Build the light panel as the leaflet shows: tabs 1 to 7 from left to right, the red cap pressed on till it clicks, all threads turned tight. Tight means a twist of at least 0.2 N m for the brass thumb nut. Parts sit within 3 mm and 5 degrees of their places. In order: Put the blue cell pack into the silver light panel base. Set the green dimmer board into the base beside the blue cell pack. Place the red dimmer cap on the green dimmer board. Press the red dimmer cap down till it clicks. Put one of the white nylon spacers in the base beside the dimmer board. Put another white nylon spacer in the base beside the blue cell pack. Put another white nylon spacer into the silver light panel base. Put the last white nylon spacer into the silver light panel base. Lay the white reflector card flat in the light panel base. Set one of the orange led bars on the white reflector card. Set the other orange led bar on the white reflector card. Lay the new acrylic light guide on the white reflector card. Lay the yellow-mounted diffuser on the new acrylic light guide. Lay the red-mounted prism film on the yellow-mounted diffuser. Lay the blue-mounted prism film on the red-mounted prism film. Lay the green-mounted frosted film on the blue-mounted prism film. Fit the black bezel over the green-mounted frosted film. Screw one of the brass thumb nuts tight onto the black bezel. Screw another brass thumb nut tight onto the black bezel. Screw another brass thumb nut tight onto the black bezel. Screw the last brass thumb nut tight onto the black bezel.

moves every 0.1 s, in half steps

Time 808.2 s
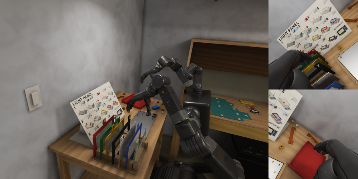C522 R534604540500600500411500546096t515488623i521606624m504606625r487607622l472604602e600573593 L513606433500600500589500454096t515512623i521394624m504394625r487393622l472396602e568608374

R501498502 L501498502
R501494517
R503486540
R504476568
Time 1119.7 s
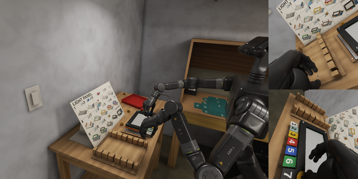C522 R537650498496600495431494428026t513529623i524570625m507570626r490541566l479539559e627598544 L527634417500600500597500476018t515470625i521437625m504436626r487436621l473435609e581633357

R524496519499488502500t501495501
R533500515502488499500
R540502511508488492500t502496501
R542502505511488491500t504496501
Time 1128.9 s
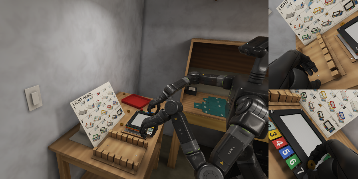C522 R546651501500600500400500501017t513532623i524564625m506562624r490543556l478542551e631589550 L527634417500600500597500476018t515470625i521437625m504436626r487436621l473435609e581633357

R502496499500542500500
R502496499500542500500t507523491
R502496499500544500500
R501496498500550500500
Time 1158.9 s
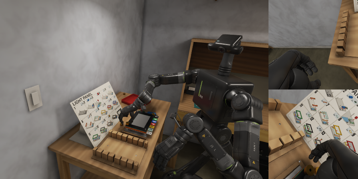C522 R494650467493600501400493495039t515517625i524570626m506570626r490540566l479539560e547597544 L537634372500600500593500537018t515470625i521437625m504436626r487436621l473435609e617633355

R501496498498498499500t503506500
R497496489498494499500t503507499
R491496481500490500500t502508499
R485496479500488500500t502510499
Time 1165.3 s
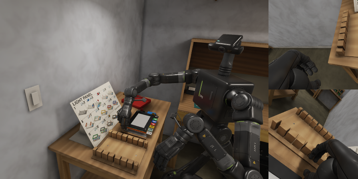C522 R494650457498600494471494404027t519528623i524570626m506570626r490540566l479539560e547594545 L538634371500600500593500537018t515470625i521437625m504436626r487436621l473435609e617633355

R480500528500486500500t491500500
R491500533499486502500t494497501
R505500533498488501500t497496501
R517498530500488500500t500496501
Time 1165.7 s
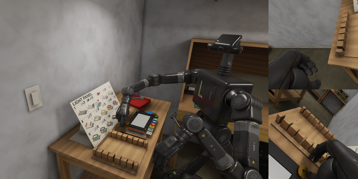C522 R492650463498600493480493402029t512526624i524570626m506570626r490540566l479539560e548596546 L537634372500600500593500537018t515470625i521437625m504436626r487436621l473435609e617633355

R526498526507488498500t503497500e505492518
R531500523513488497500e501482513
R525500515513490497500t504499500
hold
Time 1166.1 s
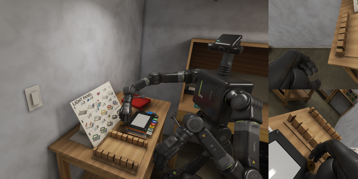C522 R497650467500600500487500401032t515523624i524570626m506570626r490540566l479539560e548594549 L537634372500600500593500537018t515470625i521437625m504436626r487436621l473435609e617633355

R503498503
hold
hold
Rt500505500i500494500m500495500
Rt500510500i500493500m500494500
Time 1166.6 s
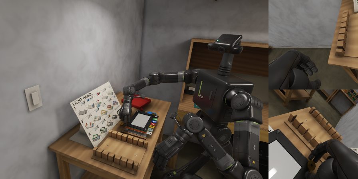C522 R497650467500600501487501401027t515526624i524567626m506567626r490540566l479539560e548594548 L537634372500600500593500537018t515470625i521437625m504436626r487436621l473435609e617633355

Rt500510500i500493500m500494500
Rt500505500i500494500m500494500
Rt500505498i499495498m500496498
Rt501514495i498492497m499493496r500500497l500500497
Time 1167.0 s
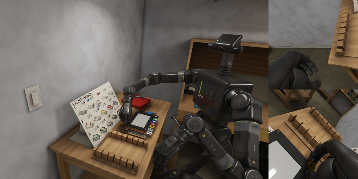C522 R497650467500600501487501401019t515529625i524563626m506563626r490540566l479539560e548594548 L537634372500600500593500537018t515470625i521437625m504436626r487436621l473435609e617633355

R502498501500506500500t502521492i498490496m499491495
R501498502499520502500t502523492i498489496m499490496r500500497
R502496501499534502500t502524491i498488496m500490496r500500497l501501498
R502496501499540502500l501501498
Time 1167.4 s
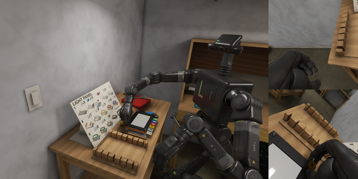C522 R497651467500600501472501404017t514531624i524562625m506563625r490540562l479540556e549593550 L537634372500600500593500537018t515470625i521437625m504436626r487436621l473435609e617633355

R502496501500542500500m500489495r500500497l501501498
R502496501500542500500t503518494i498491497m500491496r500500497l500500498
R502496501500542500500t504517494l500500498e501480511
R502496501500542500500r500501497l500500498
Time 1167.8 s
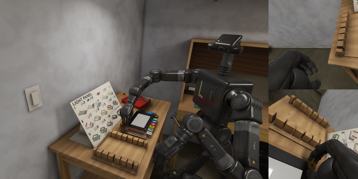C522 R497651467500600501447501415017t514530624i524562625m506563625r490540559l479540553e549590553 L537634372500600500593500537018t515470625i521437625m504436626r487436621l473435609e617633355

R502496501500542500500l500501498
R504496501500542500500
R504496501499542502500
R504496501499542502500r499501499l500501499
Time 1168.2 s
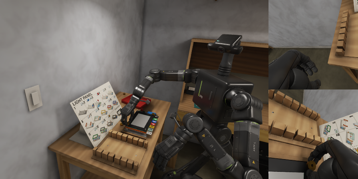C522 R497651467500600501426500433017t514530624i524562625m506563625r490541557l478541552e549589553 L537634372500600500593500537018t515470625i521437625m504436626r487436621l473435609e617633355

R504496501498542499500
R502496501498542499500t505519494r500501499e496504486
R502496501500542500500r500502499
R502496501500542500500
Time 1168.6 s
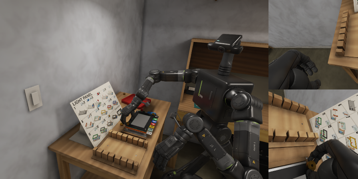C522 R497651467500600501410500456017t514531624i524562625m506563625r490543556l478542551e549590551 L537634372500600500593500537018t515470625i521437625m504436626r487436621l473435609e617633355

R502496501500542500500t505517494
R504496501500542500500t505519494
R504496501500544500500t506521493i498489497m499489496e490502470
R504496499500552500500t506524492i498488496m499488495
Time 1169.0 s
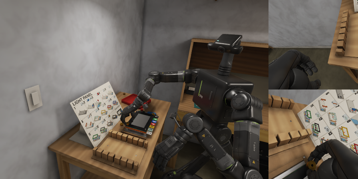C522 R497651467500600500402500480017t514531624i524562625m506564625r490543556l478542551e547592547 L537634372500600500593500537018t515470625i521437625m504436626r487436621l473435609e617633355

R504496499500558500500t506525490i498487495m500487494
R502496499500562500500t506524491
R502496499500556500500t507524491
R502496499502544501500
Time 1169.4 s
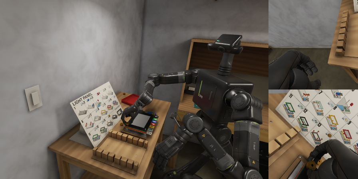C522 R497651467500600500402500519016t513532624i525561625m507564625r490543556l478542551e545594538 L537634372500600500593500537018t515470625i521437625m504436626r487436621l473435609e617633355

R504496501502530501500e493498471
R504496501500522500500
R504496501500520500500
R504496499500520500500t509523491
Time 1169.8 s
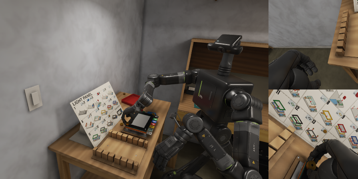C522 R497651467500600501407499537016t513532624i525562625m507564625r490543556l478542551e544594533 L537634372500600500593500537018t515470625i521437625m504436626r487436621l473435609e617634354

R502496499500526500500
R502496499500540500500
R502496499500546500500t506514496i498492498m499492497
R502496499500532500500t500503500i500499500m500499500
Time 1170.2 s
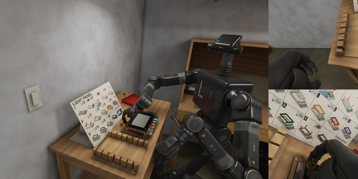C522 R497651466499600501419499559017t514532624i525562625m506565626r490543556l478542551e544596527 L537634372500600500593500537018t515470625i521437625m504436626r487436621l473435609e617633354

Rt499499500i500501500m500501500
Rt500498500i500501500m500501500
R503498503498502499500t501498499i500502499m500501499
Rt501497499i500502499m500501499
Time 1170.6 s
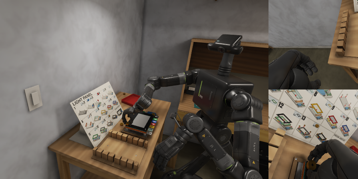C522 R498650466500600500421500561022t513530623i526565625m507568626r490543556l478542551e544596525 L537634372500600500593500537018t515470625i521437625m504436626r487436621l473435609e617633354

Rt501494500i499506499m500504499r500498502l500499502
Rt501495501i499506500r500499504l500499503
R501498502500480500500i498505501r500498507l501498505
R501498504500438500500i499501501m500499500l500499503e502482554
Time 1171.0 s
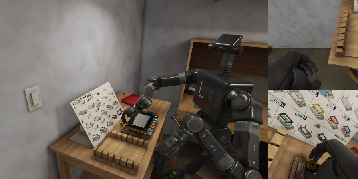C522 R498650466500600500419500559032t514525624i524571625m507571625r490542560l478541554e544596526 L537634371500600500593500537018t515470625i521437625m504436626r487436621l473435609e617633355

R501498504500398500500t501499500r500499503l501498504
R502498507500378500500r500500502
R502498507501374498500r500500502l501499503e522478601
R503498505500378500500r500500502
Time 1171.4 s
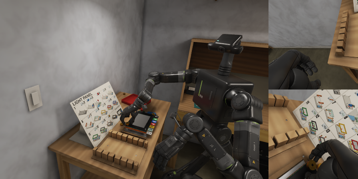C522 R498651467501600501402501479032t515524624i524570626m507570625r490541564l479539559e547592544 L537634372500600500593500537018t515470625i521437625m504436626r487436621l473435609e617633355

R501496502498384499500r500500502e516464563
R501498502498400499500l500500501
R497494503498414499500
R499498502498422499500t500501500i500497499m500498500
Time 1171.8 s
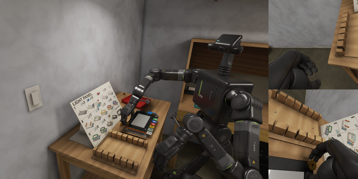C522 R498651467501600502435502424032t515524624i524570626m507570625r490541566l479539560e549587553 L537634372500600500593500537018t515470625i521437625m504436626r487436621l473435609e617633355

R498496501498424499500t500507500i500494499m500493500
R499498502499424502500t500511500i500495500m500490500
R500496500499424502500i500496500m500495500
R502498501498442499500t500498500i500496500m500501500e497536474
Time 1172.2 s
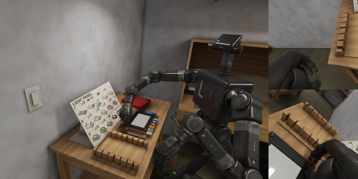C522 R497650467500600501478501402020t516529625i524565625m507564626r490541566l479539560e548590551 L537634372500600500593500537018t515470625i521437625m504436626r487436621l473435609e617633355

R502498501498468499500i500498500m500501499
Rt499512497i499496499m499493498r500500499l500500499
Rt501523493i499493498m499489496r500500497l501500497
Rt501517496i499494498m500492498
